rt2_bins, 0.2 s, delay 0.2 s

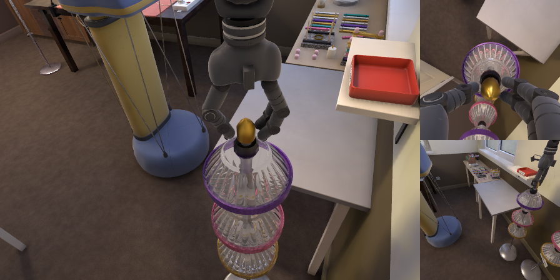R 917 -635 1142, 0 0 -100, 83 56 0, 40, tips 0 -32 176, 15 31 178, -15 31 178. Base. Camera 1082 -972 1500, -42 56 -71, 85 51 -10

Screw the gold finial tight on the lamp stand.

0 129 127 129 127 129 202 188 128 128 128 128 128 128 128 128 128 128 128 128
